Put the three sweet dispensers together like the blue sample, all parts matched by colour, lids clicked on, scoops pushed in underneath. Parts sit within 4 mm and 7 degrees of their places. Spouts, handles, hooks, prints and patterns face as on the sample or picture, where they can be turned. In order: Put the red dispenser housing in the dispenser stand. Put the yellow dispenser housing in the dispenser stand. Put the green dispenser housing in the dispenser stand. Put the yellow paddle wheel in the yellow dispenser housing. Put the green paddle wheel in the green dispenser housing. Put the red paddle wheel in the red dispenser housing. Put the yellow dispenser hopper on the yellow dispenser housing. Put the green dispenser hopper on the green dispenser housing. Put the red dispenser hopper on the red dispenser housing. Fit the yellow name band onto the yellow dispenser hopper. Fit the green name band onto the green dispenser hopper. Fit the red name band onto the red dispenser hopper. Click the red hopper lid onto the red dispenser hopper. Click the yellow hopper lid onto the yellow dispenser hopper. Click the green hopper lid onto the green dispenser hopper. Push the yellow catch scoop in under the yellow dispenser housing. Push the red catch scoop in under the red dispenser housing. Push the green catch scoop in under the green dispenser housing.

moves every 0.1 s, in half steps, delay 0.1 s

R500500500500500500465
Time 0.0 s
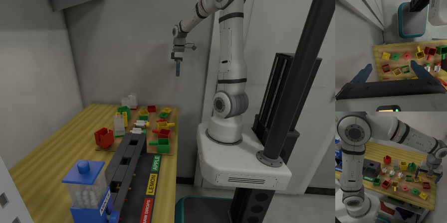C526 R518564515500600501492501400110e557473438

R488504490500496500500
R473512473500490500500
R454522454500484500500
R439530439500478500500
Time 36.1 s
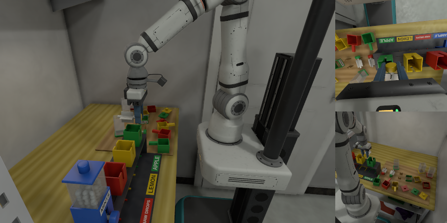C526 R476579389499600500492500400029e552471413

R498514399
R499530429
R499538462
R498528485
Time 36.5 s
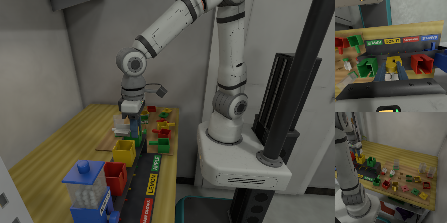C526 R476584371500600501492501400029e545473405

hold
hold
hold
R502514501
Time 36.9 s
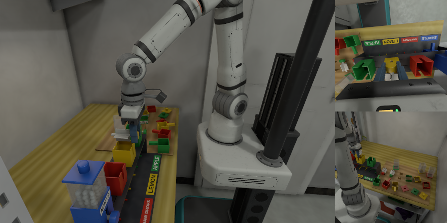C526 R476585370500600500492500400029e544473405

R502528501
R500534500
R500530500
R500526500
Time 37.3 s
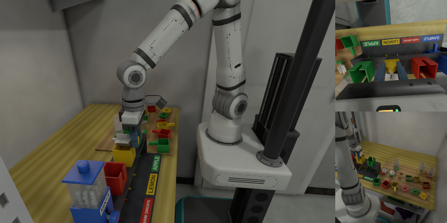C526 R476590370500600500492500400029e542474404

R500526500
R500530500
R500534500
R500536500
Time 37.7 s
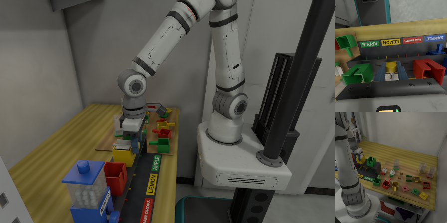C526 R476597370500600500492500400029e538476402

R500534500
R502528501
R502520501
R500512500
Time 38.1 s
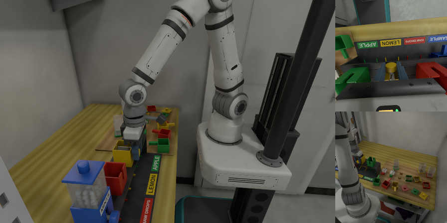C526 R477603370500600500492500400029e534477399

hold
hold
R500502500501500498515
hold
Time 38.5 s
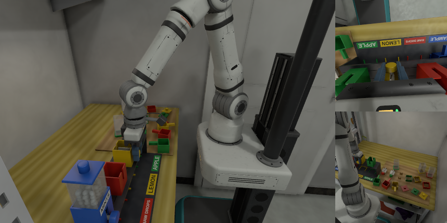C526 R477604370499600500492500400029e533478399

hold
R500500500
hold
hold
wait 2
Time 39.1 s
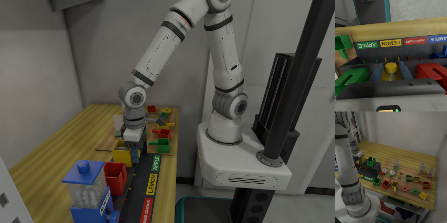C526 R477604370500600500492501400044e532478399

R523488499
R548478500
R573468515
R577464535
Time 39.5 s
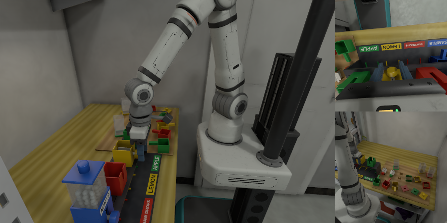C526 R483601370500600500492500400044e537476400

R557474564
R526490590
R495504601
R476510604500500500500
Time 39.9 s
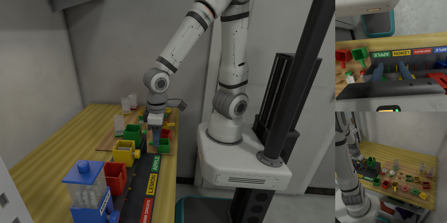C526 R492597388500600500492500400044e552471411

R468514603500500500500
R467518605
R465518604
R465516604
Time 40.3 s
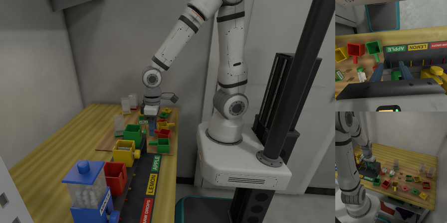C526 R487600407500600499492499400044e548472414

R465516604
R463518604
R464522602500500500500
R466528601
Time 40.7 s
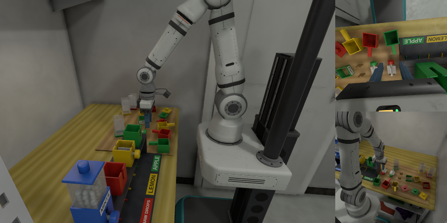C526 R480604428500600500492500400044e540474420

R468538595
R472548581
R481552555
R489546528
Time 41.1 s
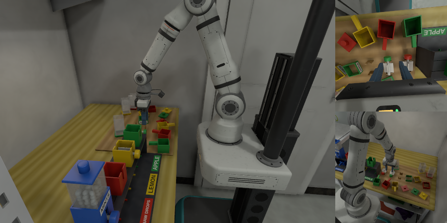C526 R474612446500600499492499400044e528479429

R496526511
R499508504
hold
hold
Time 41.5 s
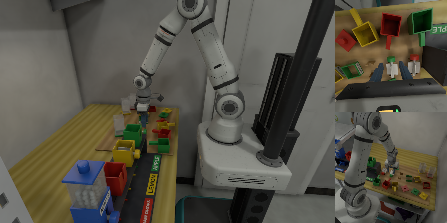C526 R473617449500600500492500400044e523482432

R500522500
R502542501
R502550501
R500544500
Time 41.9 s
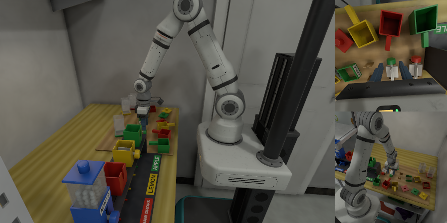C526 R473622449500600500492500400044e519484433

R501540498
R500534500500500500492
R500524500
R502512501
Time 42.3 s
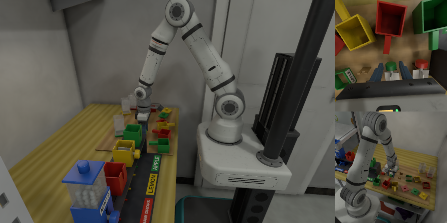C526 R473630449500600500492500400042e512488435

R500502500502500501492
R500500500
R500500500500500500492
hold
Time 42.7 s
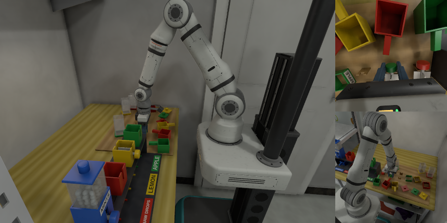C526 R473631449500600500492500400030e511489436

R500498500500500500492
hold
R500496500
R500474500
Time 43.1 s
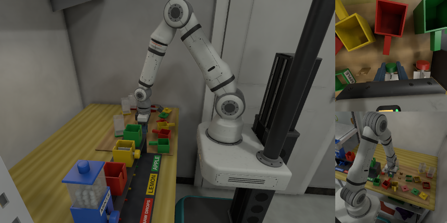C526 R473631449500600500492500400029e511489436

R500446500
R502420494
R502404486
R503400470
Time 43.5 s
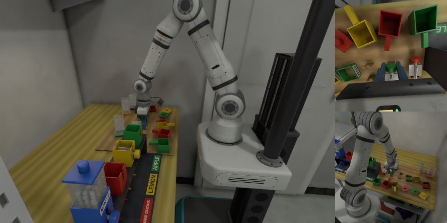C526 R473619448500600500492500400029e519484433

R506404454
R507414437
R509426425
R511440413
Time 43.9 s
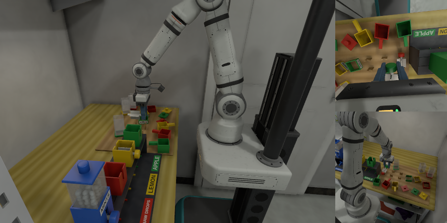C526 R475599437500600501492501400029e536475424

R511450405
R510456402497498501500
R510458401
R512464403
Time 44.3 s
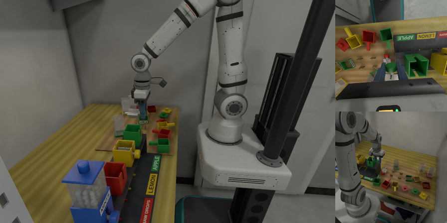C526 R477588417499600500493500400029e548472418

R510472407500500500500
R508490427
R505506451
R501512477
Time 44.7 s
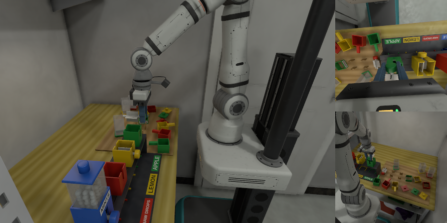C526 R479584400499600501493501400029e553471414

hold
R500500500
hold
R500502500
